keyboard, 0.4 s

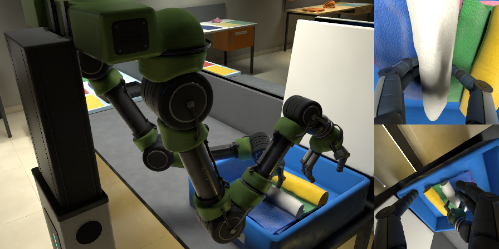R 380 557 835, 14 99 10, -97 15 -17, 73, tips 0 -46 146, 12 45 147, -12 45 147. L 283 778 1035, 0 100 0, 81 0 58, 50, tips 0 32 144, 12 -35 147, -12 -34 147. Base. Camera 1644, -2 42 91, 100 4 0

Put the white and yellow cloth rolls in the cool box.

R> x1 L> f3 s1 z15 thumb 0 37 9 index 0 -29 5 middle 0 -30 5
